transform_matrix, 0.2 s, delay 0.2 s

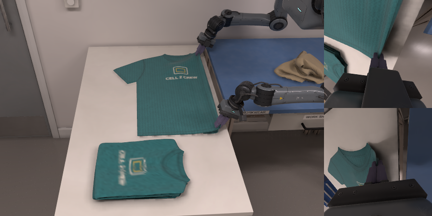R 417 -343 838, 42 0 -91, -91 1 -42, 5. L 421 274 837, 42 0 -91, -91 0 -42, 5. Base. Camera 772 1340 1845, -7 -76 -64, -100 7 2
right matrix: -0.012 -0.909 0.416 0.417 -1.000 0.011 -0.003 -0.343 -0.002 -0.416 -0.910 0.838; gripper: 0.005
left matrix: 0.001 -0.906 0.424 0.421 -1.000 -0.003 -0.004 0.274 0.005 -0.424 -0.906 0.837; gripper: 0.005
base: 0.000 0.000 0.000

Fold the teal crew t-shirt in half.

right matrix: -0.011 -0.909 0.416 0.411 -1.000 0.011 -0.003 -0.343 -0.002 -0.416 -0.909 0.833; gripper: 0.004
left matrix: 0.001 -0.905 0.425 0.414 -1.000 -0.003 -0.004 0.274 0.005 -0.425 -0.905 0.832; gripper: 0.003
